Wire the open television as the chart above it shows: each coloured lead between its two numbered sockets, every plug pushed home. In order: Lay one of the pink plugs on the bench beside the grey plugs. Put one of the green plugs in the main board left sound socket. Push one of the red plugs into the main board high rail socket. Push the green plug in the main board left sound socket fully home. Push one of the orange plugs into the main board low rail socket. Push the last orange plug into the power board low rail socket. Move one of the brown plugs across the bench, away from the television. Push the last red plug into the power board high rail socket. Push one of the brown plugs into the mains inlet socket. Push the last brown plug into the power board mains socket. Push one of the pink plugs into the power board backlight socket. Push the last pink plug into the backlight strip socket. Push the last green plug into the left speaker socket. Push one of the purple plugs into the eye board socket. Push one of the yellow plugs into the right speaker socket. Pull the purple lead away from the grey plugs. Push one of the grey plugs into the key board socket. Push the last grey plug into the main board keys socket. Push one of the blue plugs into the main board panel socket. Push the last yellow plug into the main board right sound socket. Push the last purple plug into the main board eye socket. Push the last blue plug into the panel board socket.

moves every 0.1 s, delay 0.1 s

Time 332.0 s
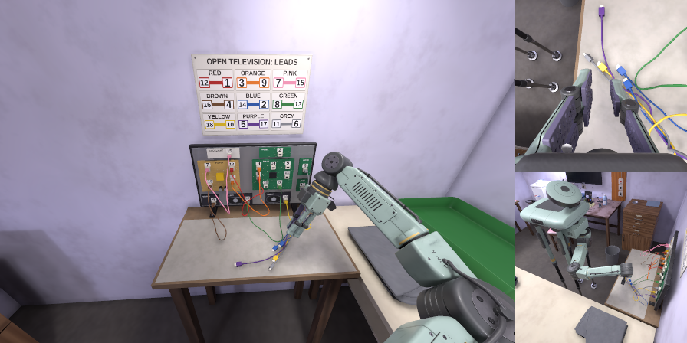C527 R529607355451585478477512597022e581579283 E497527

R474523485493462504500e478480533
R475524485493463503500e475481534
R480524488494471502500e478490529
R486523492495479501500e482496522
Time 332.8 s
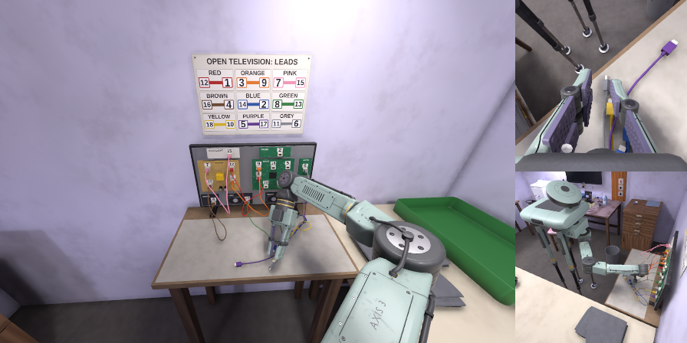C527 R515624347475576439420520557022e567569303 E497527

hold
hold
R498508497500502500504
R497516494499504500500
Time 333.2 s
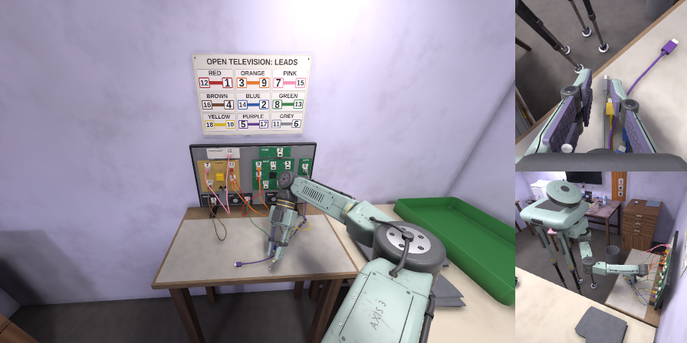C527 R515625347475576440421520558022e567569303 E497527

R498518495499504500500
R499514497e502505499
R499508498
R500503499
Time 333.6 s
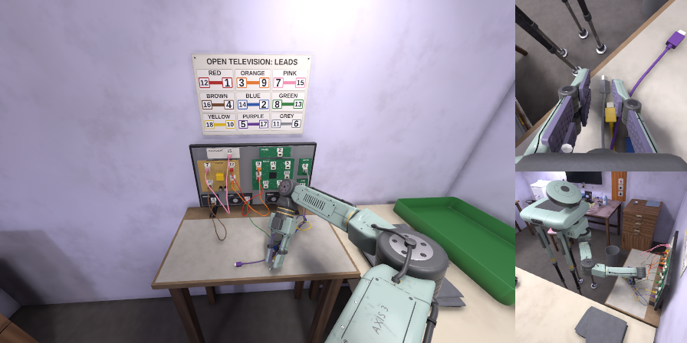C527 R514631345473575440423521561026e569573301 E497527

R502501499
R504500497
R504500497
R503500498
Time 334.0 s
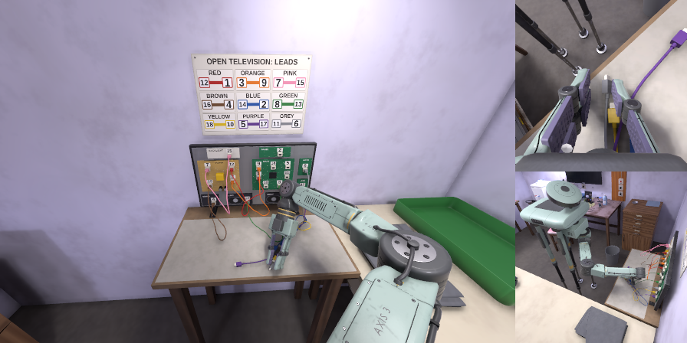C527 R515632345473575440423520561026e569573300 E497527

R501500499
R500500500
hold
hold
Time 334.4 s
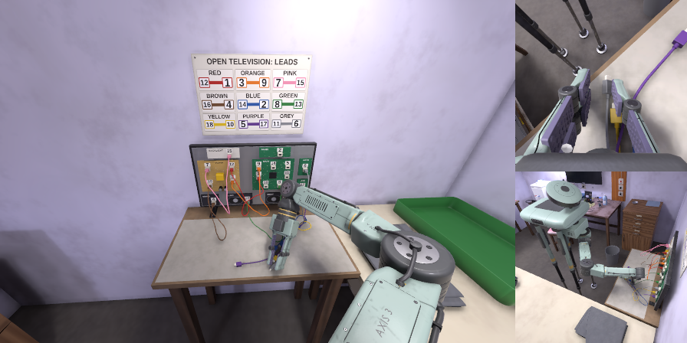C527 R515632344473575440423520561026e570573300 E497527

R497496503494502508497
R496494506489504516500
R496501504491503514500e497521507
R497508501495501507500e498512503
